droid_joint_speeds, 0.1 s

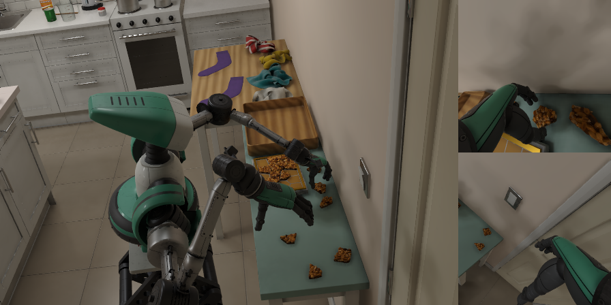R joints 116 95 -54 118 -80 105 -156, 317 -395 421, 3 -1 -100, 100 0 3, 96, tips 15 -12 123, 21 106 124, 4 106 125, -13 107 122, -28 104 102. L joints 95 42 -107 91 49 -69 92, 602 213 34, 2 0 -100, -88 -48 -1, 56, tips 15 -11 125, 24 -82 125, 7 -82 125, -10 -41 66, -22 -39 59. Torso joints 270. Base. Camera 131 -1295 1229, 8 83 -54, 98 -17 -12

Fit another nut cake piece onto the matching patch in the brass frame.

[0.00, 0.00, 0.00, 0.00, 0.00, 0.00, 0.00, 0.00, 0.000, 0.000, 0.000, 0.000, 0.000, 0.000, 0.000, 0.000, 0.000, 0.000, 0.000, 0.000, 0.000, 0.000, 0.000, -0.03, -0.02, -0.08, -0.04, -0.04, 0.08, 0.06, 0.45, -0.001, -0.033, 0.000, 0.000, 0.027, 0.000, 0.000, 0.027, 0.000, 0.000, 0.000, 0.000, 0.000, 0.000, 0.000, 0.000, 0.000, 0.000, 0.00]
